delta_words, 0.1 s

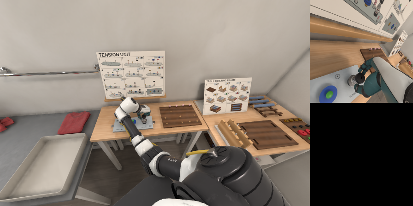R -76 595 505, 0 100 -1, 70 1 71, 35, tips 16 21 124, 24 71 126, 6 70 125, -10 42 57, -22 40 52. Base. Head -37 41. Camera 1483, 1 67 74, 100 -1 0

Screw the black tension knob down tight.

R right 1 near 1 ccw 24 open 1t499501500i500501500m500502501r500499504l501500502 B500500500
